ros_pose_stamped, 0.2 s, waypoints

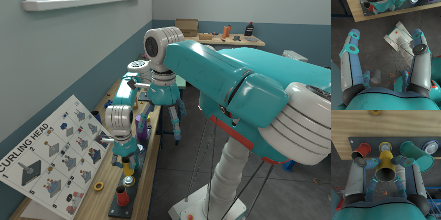R 519 -110 141, 0 -1 -100, -99 -14 0, 33, tips 0 -23 122, 23 0 122, 0 23 122, -23 0 122. L 418 -24 356, 0 0 -100, -1 -100 0, 126, tips 0 73 123, 73 0 123, 0 -73 123, -73 0 123. Base. Camera 619 308 663, -44 -70 -57, -85 52 2
right_pose: {position: {x: 0.5193, y: -0.1104, z: 0.1406}, orientation: {x: 0.756, y: -0.654, z: 0.001, w: 0.003}}
right_gripper: {position: 0.0325}
right_thumb: {thumb_x: 0.0000, thumb_y: -0.0232, thumb_z: 0.1218}
right_index: {index_x: 0.0234, index_y: 0.0000, index_z: 0.1224}
right_middle: {middle_x: 0.0000, middle_y: 0.0227, middle_z: 0.1225}
right_ring: {ring_x: -0.0232, ring_y: 0.0000, ring_z: 0.1222}
left_pose: {position: {x: 0.4180, y: -0.0236, z: 0.3556}, orientation: {x: -1.000, y: 0.003, z: 0.001, w: 0.001}}
left_gripper: {position: 0.1261}
left_thumb: {thumb_x: 0.0000, thumb_y: 0.0727, thumb_z: 0.1231}
left_index: {index_x: 0.0728, index_y: 0.0000, index_z: 0.1231}
left_middle: {middle_x: 0.0000, middle_y: -0.0728, middle_z: 0.1231}
left_ring: {ring_x: -0.0728, ring_y: 0.0000, ring_z: 0.1231}
base: {forward: 0.0000, left: 0.0000, turn_left: 0.000}

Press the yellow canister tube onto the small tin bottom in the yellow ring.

right_pose: {position: {x: 0.5200, y: -0.1097, z: 0.1155}, orientation: {x: 0.756, y: -0.654, z: 0.002, w: 0.001}}
right_gripper: {position: 0.0188}
right_thumb: {thumb_x: 0.0000, thumb_y: -0.0064, thumb_z: 0.1131}
right_index: {index_x: -0.0016, index_y: -0.0020, index_z: 0.1094}
right_middle: {middle_x: 0.0000, middle_y: -0.0023, middle_z: 0.1085}
right_ring: {ring_x: 0.0006, ring_y: -0.0030, ring_z: 0.1093}
left_pose: {position: {x: 0.4179, y: -0.0243, z: 0.3563}, orientation: {x: -1.000, y: 0.000, z: 0.000, w: 0.000}}
base: {forward: 0.0000, left: -0.0001, turn_left: 0.001}
